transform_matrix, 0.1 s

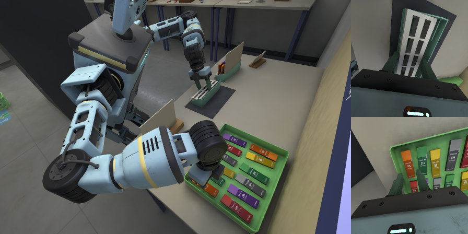R 466 -485 74, 0 0 -100, 53 85 0, 34. L 468 21 40, 28 -20 -94, 80 -50 34, 56. Base. Camera 459 -692 582, -18 67 -72, 98 11 -13
right matrix: -0.847 0.532 -0.001 0.466 0.532 0.847 -0.003 -0.485 -0.001 -0.003 -1.000 0.074; gripper: 0.034
left matrix: 0.538 0.795 0.280 0.468 0.843 -0.502 -0.195 0.021 -0.015 0.341 -0.940 0.040; gripper: 0.056
base: 0.000 0.000 0.000

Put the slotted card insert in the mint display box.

right matrix: -0.842 0.534 -0.073 0.467 0.539 0.836 -0.105 -0.485 0.005 -0.128 -0.992 0.063
left matrix: 0.538 0.796 0.279 0.468 0.843 -0.502 -0.195 0.021 -0.016 0.340 -0.940 0.041; gripper: 0.066
